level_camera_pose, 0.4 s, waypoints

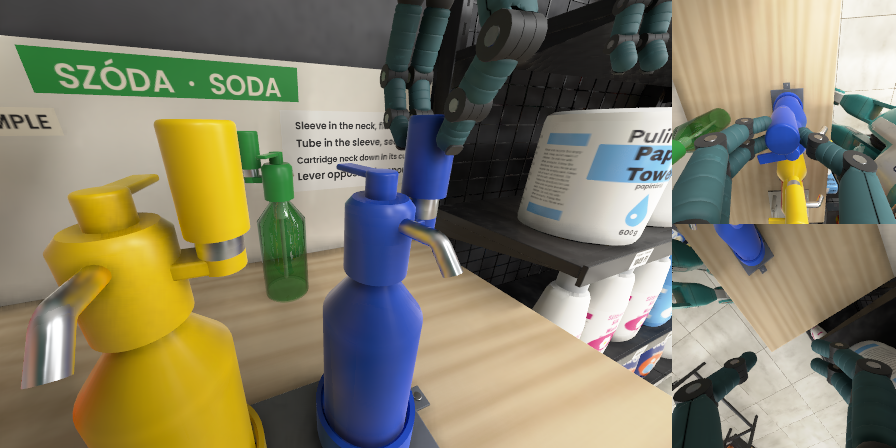R 277 -65 228, -1 100 0, 17 0 99, 59, tips 0 -39 145, 12 38 147, -12 37 147. L 71 1 189, 0 100 1, 24 1 -97, 25, tips 0 21 144, 12 -21 146, -12 -20 146. Base. Camera 301, 0 37 93, 100 0 0
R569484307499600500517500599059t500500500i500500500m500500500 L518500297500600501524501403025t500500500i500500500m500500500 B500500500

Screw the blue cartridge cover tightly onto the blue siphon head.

R569484307499600500517500599060i500499500 L517501297500600500441500419010t500479491i500519493m500517494
